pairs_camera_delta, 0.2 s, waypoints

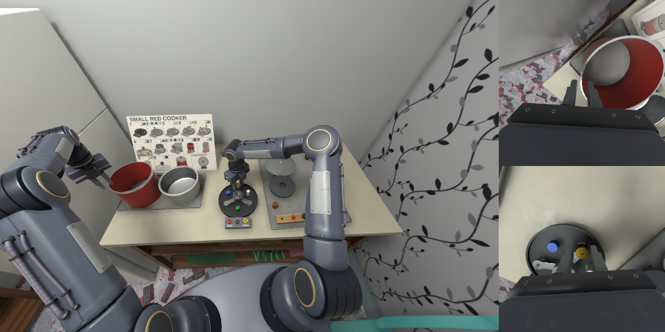R -54 91 803, 0 68 74, 70 -52 48, 32. L -574 72 666, 0 68 73, 67 -54 51, 18. Base. Head -14 47. Camera 1505, 0 -68 -74

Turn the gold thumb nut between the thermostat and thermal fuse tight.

R: position x=+0 y=+0 z=+0 rotation rx=+0.0 ry=+0.2 rz=+0.2 grip=-16 | L: position x=+1 y=+0 z=+0 | base forward=+0 left=-1 turn_left=+0.0
